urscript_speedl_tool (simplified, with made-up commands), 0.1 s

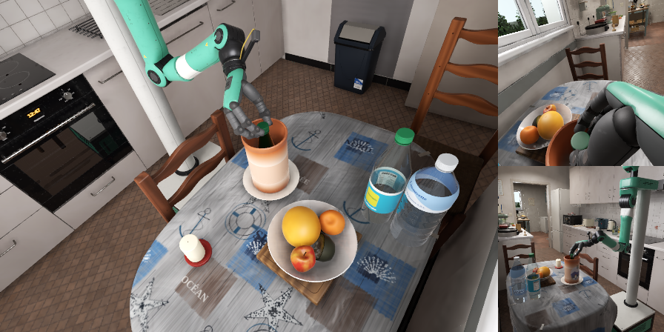R -42 509 581, 55 73 -39, -59 1 -81, 25, tips 21 34 153, 30 80 155, 5 79 154. Camera 748, -12 75 65, 99 15 0

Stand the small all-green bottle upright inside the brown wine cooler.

speedl(in_tool([0.008, 0.002, -0.012, 0.00, 0.00, 0.00]), a=5)
rq_move(198)
set_thumb([-0.001, -0.011, 0.003])
set_index([0.000, 0.000, 0.000])
set_middle([-0.001, 0.013, 0.002])
